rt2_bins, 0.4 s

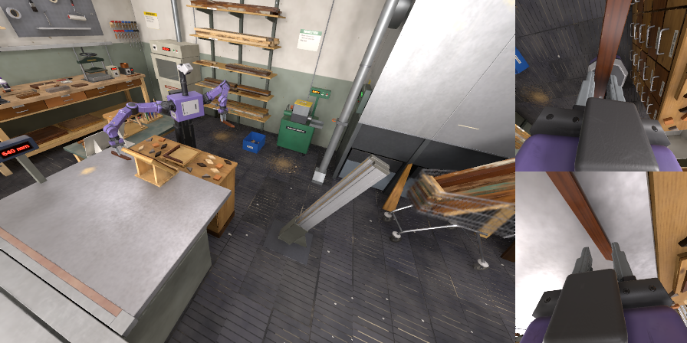R 294 -781 106, 15 1 -99, -9 100 0, 36. L 502 158 251, 0 1 -100, 0 -100 -1, 24. Base. Camera 2006 -979 1115, -49 59 -64, 71 69 10

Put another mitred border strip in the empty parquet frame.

0 130 131 129 124 149 166 156 128 128 128 128 128 128 217 128 128 128
